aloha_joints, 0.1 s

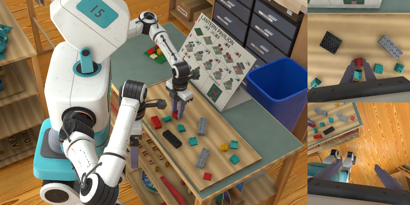R joints 133 67 -83 131 -45 111 -106, 240 -260 1063, 0 0 -100, 0 -100 0, 128. L joints 87 42 -98 108 84 -81 104, 429 173 777, 0 0 -100, 61 -79 0, 30. Torso joints 280. Base. Camera 251 -1136 2146, 4 71 -70, 100 -2 3
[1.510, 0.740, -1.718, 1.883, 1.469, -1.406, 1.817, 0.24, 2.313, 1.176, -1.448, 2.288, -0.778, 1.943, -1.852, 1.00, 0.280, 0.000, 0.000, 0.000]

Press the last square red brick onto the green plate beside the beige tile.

[1.529, 0.740, -1.727, 1.887, 1.482, -1.405, 1.818, 0.00, 2.315, 1.175, -1.447, 2.286, -0.777, 1.944, -1.852, 1.00, 0.279, 0.000, 0.000, 0.000]
